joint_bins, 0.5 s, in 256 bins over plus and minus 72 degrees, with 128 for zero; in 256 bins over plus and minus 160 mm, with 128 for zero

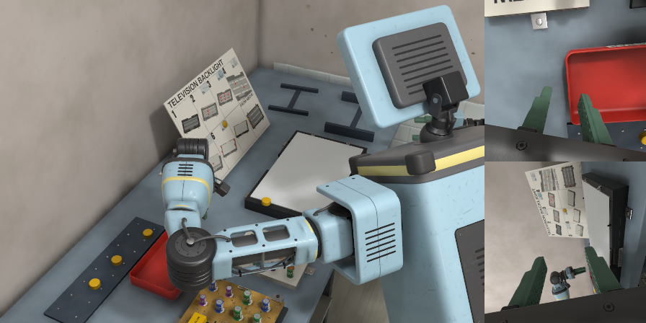R joints 120 95 -103 134 -164 -17 151, 448 -244 158, 56 82 -8, -7 -6 -100, 50. L joints 105 86 -64 113 92 -96 48, 421 471 85, 1 -1 -100, -37 93 -1, 35. Torso joints 284. Base. Camera -577 804 1025, 74 -34 -59, -42 -91 1

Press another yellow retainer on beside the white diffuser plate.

128 128 128 128 128 128 128 117 122 141 130 100 129 133 88 81 128 128 128 128
